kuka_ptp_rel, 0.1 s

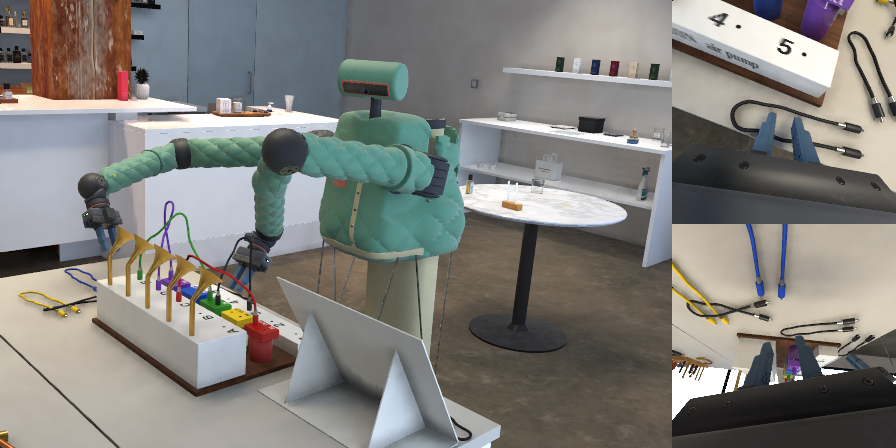R joints 76 63 -82 95 -62 66 -86, 800 -356 127, 3 63 -77, -95 -23 -23, 32. L joints 103 2 -128 130 -131 87 -32, 531 -79 37, 65 12 -75, 18 -98 0, 23. Torso joints 611. Base. Camera 1754 1642 780, -66 -71 -25, -74 67 6

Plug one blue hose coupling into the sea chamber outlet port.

R: PTP_REL {A1 -0.26, A2 -0.43, A3 0.01, A4 -1.07, A5 1.39, A6 0.39, A7 2.15}
